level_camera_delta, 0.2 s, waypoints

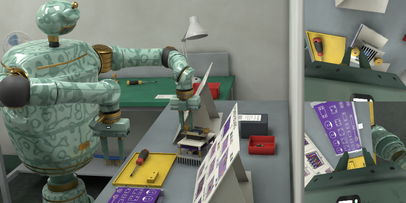R -171 580 1368, -1 100 0, -96 -1 27, 42. L 84 624 1713, 0 100 1, 95 0 -32, 23. Base. Camera 754, -2 29 96, 100 8 0

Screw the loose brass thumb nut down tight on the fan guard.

R500501500500500500500 L500502500500494501512 B500501500
